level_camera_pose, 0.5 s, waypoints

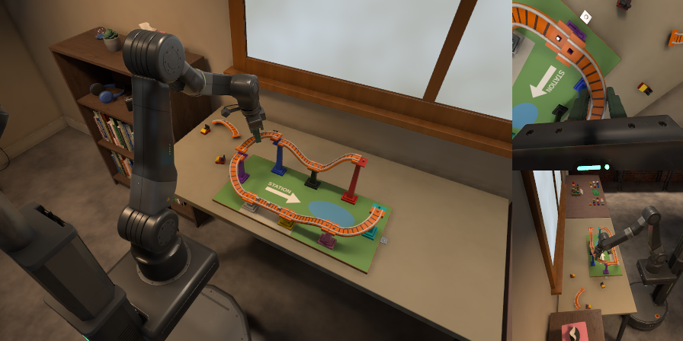R -16 727 936, 14 98 12, -26 -8 96, 29. Base. Camera 1706, -2 70 72, 100 2 0
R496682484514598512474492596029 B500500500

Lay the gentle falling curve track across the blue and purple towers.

R496685484515598513474491596000
